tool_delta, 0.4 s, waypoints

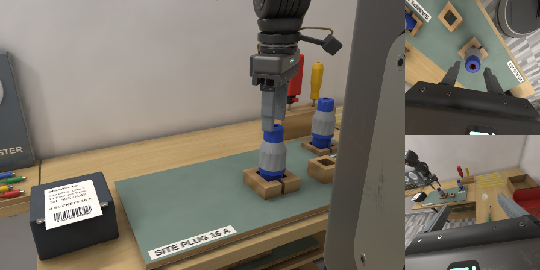R 725 -26 306, -48 34 81, 87 1 50, 110. L 125 199 566, 0 100 2, -50 2 -86, 54. Camera 355, -1 37 93, 100 3 0

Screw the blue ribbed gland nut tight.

R500500500 L470519436527492464520
